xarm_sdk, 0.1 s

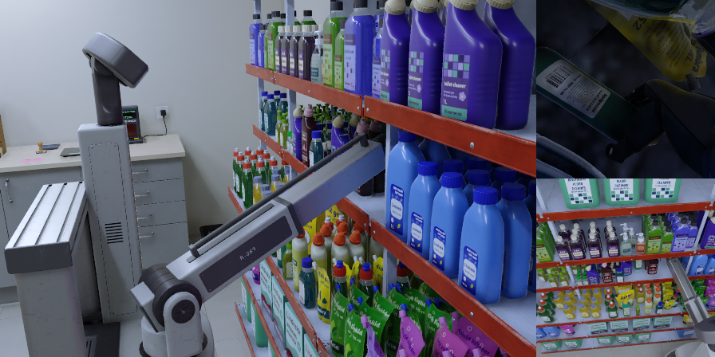R 967 217 497, 88 -46 -6, 47 88 0, 88, tips 15 -4 122, 21 98 121, 4 99 123, -13 100 120, -28 98 101. Base. Camera 35 -1159 832, 21 94 -27, 97 -23 -4
arm.set_servo_cartesian([967.2, 216.6, 497.3, 179.8, 86.4, 152.1])
arm.set_gripper_position(803)
arm.move_thumb(14.6, -4.3, 122.0)
arm.move_index(21.3, 98.4, 120.7)
arm.move_middle(3.6, 99.0, 122.6)
arm.move_ring(-12.6, 100.1, 119.8)
arm.move_little(-27.8, 97.6, 100.6)
base.move(0.0, 0.0, 0.0)

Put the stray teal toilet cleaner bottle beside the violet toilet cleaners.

arm.set_servo_cartesian([969.3, 215.5, 496.2, 179.6, 86.4, 151.9])
arm.set_gripper_position(807)
arm.move_thumb(14.6, -4.6, 121.9)
arm.move_index(21.2, 98.7, 120.8)
arm.move_middle(3.7, 99.2, 122.6)
arm.move_ring(-12.6, 100.1, 119.9)
arm.move_little(-27.8, 97.7, 100.4)
base.move(0.0, -0.1, 0.0)
